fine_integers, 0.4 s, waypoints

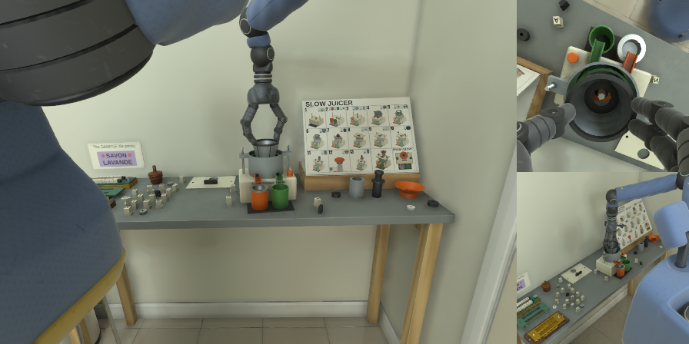R 808 -240 226, 0 1 -100, -54 84 0, 68, tips 0 -46 177, 15 45 178, -15 44 178. Base. Camera -116 -451 426, 91 24 -33, 24 -97 -4
80814,-23991,22613,-8877,30115,90,6756,0,-4555,17677,1517,4460,17798,-1517,4443,17841,0,0,0

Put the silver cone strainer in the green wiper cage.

80705,-23988,21907,-8748,30147,111,5276,0,-2885,17383,1517,3251,17609,-1517,3133,17656,-3,2,-1
